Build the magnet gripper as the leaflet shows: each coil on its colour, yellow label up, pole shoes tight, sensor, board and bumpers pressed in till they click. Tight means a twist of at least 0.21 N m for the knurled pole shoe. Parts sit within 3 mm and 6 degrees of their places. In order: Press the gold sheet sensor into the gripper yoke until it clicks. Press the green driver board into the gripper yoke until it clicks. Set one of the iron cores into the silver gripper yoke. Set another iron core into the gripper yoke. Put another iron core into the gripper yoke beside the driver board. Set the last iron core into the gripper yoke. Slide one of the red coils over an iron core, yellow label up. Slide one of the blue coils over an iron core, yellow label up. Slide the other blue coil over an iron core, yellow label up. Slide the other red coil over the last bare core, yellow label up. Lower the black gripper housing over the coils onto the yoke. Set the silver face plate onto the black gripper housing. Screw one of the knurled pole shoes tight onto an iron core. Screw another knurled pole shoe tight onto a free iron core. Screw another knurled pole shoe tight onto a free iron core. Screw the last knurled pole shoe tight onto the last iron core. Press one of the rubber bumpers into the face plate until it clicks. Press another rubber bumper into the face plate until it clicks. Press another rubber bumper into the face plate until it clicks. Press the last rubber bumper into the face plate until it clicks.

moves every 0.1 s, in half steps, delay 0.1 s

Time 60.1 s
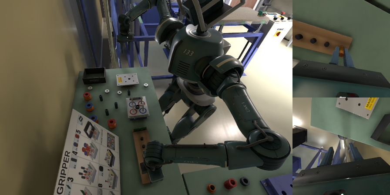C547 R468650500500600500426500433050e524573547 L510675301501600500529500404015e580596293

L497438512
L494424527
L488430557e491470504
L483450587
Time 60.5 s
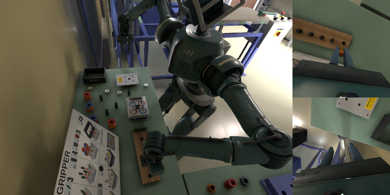C547 R468650500500600500426500433050e524573547 L509661307500600500529500404015e581591294

L478468604
L479476608
L479478610
L479478610e432470518
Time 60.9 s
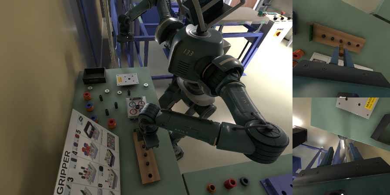C547 R468650500500600500426500433050e524573547 L505655328501600499529499404015e570587296

L478478612e426466525
L479476610e425468530
L479478608502500501500e423470536
L479478610e421470544
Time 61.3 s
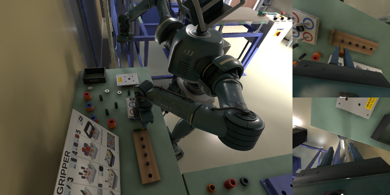C547 R468650500500600500426500433050e524573547 L501650351501600499529499404015e554580302

L479478610e421472550
L481476611e421474558
L481478611502500501500e423476565
L480488607e428482569
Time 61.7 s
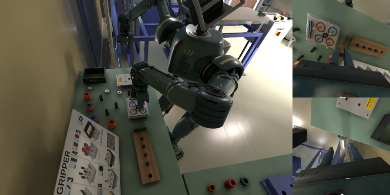C547 R468650500500600500426500433050e524573547 L496645374501600499529499404015e537574314

L483516589e437500561
L488544565e447516547
L494552534e466522526
L499544512e483520510
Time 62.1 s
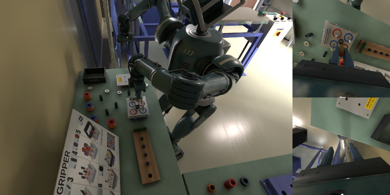C547 R468650500500600500426500433050e524573547 L494652388501600499529499404015e526576325

L500526500
hold
hold
hold
L500500500
